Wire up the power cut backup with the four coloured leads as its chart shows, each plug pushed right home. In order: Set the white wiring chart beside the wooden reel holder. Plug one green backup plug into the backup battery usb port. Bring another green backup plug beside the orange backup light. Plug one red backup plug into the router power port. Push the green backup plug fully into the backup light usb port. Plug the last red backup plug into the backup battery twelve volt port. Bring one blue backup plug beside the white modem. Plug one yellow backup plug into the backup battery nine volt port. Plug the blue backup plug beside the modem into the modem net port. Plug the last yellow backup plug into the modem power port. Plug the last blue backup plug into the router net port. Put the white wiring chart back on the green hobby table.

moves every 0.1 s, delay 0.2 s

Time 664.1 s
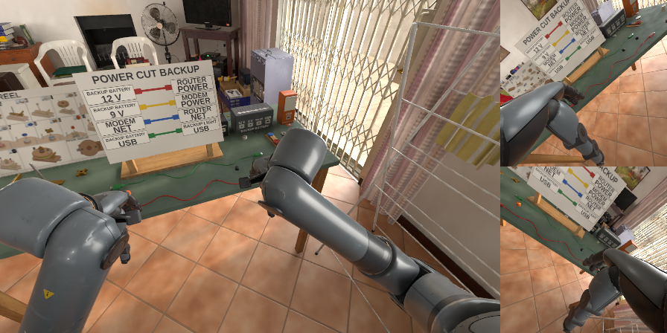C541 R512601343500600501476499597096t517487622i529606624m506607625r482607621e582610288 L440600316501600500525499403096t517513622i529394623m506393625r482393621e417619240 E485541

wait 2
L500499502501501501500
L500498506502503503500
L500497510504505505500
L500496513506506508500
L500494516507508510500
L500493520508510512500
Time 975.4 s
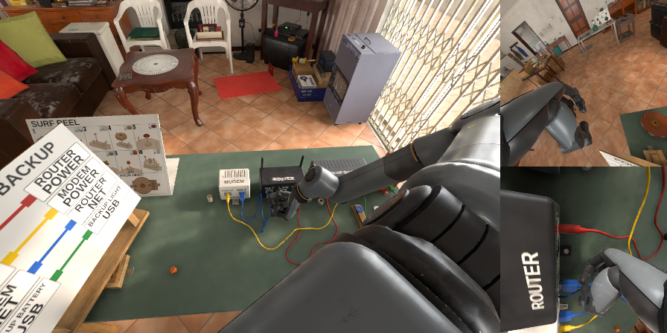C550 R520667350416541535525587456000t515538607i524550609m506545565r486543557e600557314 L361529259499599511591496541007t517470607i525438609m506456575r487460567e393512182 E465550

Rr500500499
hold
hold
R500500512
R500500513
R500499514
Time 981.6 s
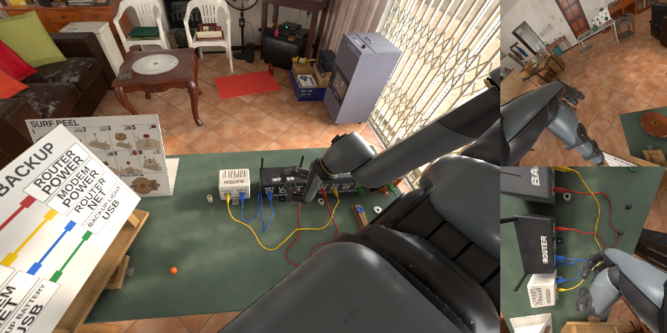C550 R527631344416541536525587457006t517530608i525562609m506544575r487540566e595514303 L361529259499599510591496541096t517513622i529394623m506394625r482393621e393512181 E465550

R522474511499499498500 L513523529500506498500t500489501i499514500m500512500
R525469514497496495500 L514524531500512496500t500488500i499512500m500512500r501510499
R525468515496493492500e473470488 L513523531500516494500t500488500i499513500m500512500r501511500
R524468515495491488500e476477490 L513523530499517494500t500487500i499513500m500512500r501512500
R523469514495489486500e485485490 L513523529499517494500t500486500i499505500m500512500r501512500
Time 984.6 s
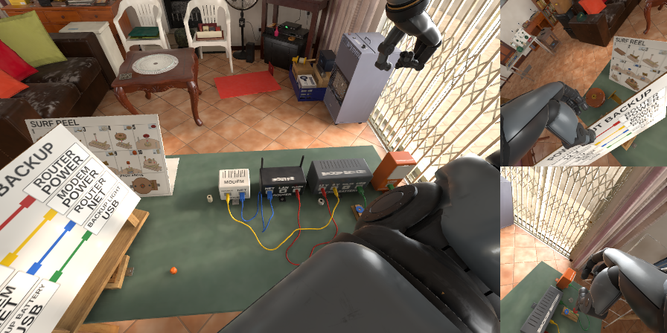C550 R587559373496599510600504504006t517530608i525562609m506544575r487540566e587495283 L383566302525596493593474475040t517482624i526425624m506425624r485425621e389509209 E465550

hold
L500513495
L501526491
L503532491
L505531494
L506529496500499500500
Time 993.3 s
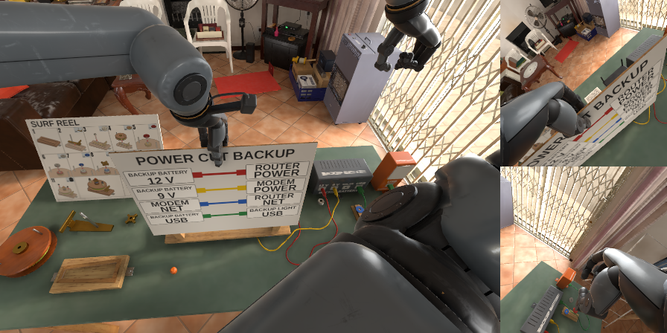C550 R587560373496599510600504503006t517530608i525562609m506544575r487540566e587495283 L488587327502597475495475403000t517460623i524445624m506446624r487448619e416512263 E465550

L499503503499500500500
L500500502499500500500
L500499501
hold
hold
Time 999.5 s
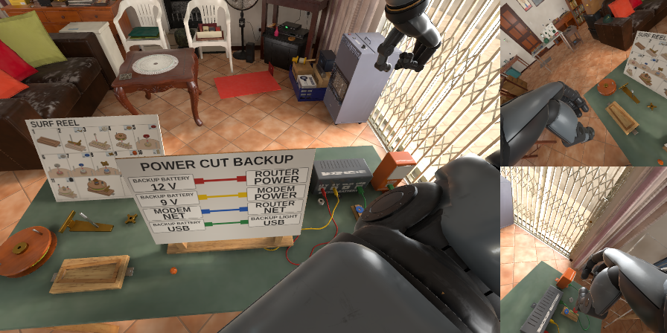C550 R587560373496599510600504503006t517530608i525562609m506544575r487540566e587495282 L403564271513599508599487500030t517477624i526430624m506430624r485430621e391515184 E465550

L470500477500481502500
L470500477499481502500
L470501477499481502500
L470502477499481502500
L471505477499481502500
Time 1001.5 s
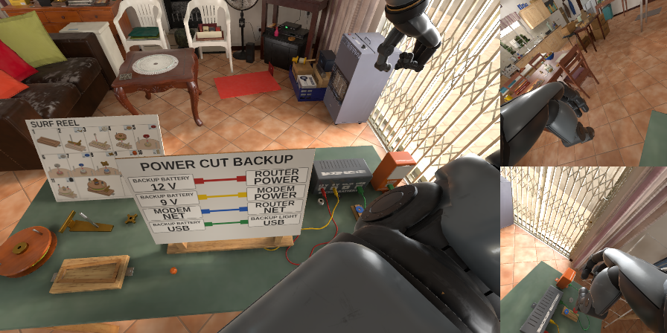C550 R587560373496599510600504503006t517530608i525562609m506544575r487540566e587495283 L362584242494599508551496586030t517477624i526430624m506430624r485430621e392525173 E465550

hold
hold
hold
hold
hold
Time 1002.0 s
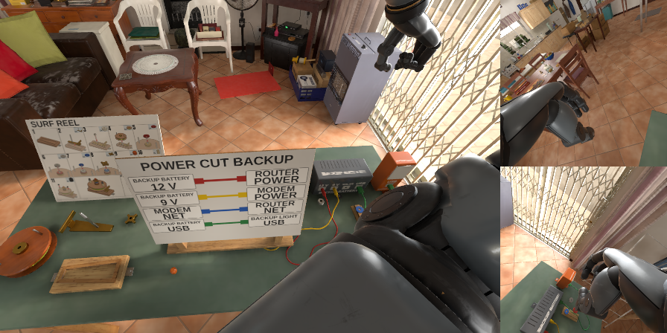C550 R587560373496599510600504503006t517530608i525562609m506544575r487540566e587495283 L362584242494599508551496586030t517477624i526430624m506430624r485430621e392525173 E465550

hold
hold
hold
hold
hold
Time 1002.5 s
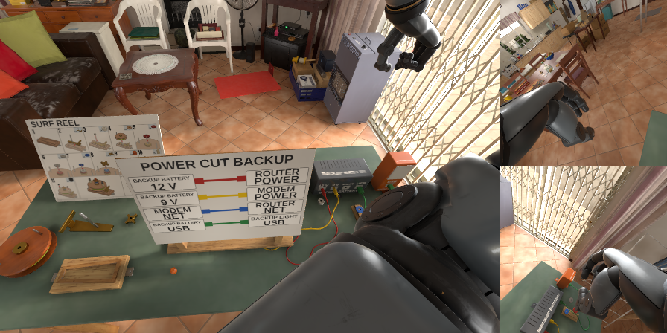C550 R587560373496599510600504504006t517530608i525562609m506544575r487540566e587495282 L362584242494599508551496586030t517477624i526430624m506430624r485430621e392525173 E465550

done
